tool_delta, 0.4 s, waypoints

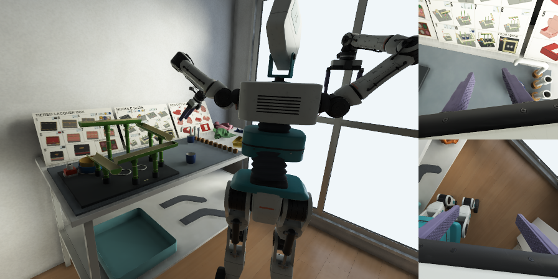R 687 60 1138, 0 100 0, 97 0 -26, 128. L -171 280 1461, -57 78 24, 39 0 92, 62. Base. Camera 1285, 1 28 96, 100 -3 0

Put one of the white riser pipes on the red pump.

R500500500500500500500 L436646515471522529500 B500500500
